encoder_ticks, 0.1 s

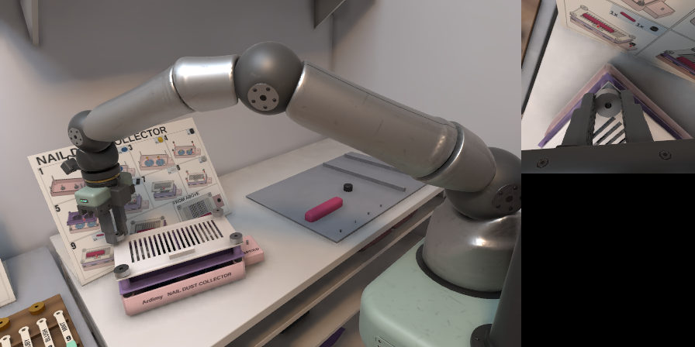R joints -52 57 -27 58 24 69 -4, 568 428 110, 1 0 -100, 52 -86 0, 24. Torso joints 498. Base. Camera -107 587 492, 71 -59 -39, -66 -75 -5
1459,2697,1736,2711,2324,2835,2003,24,498,0,0,2048

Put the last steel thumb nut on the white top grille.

1428,2713,1664,2712,2388,2850,2286,1,498,0,0,2048
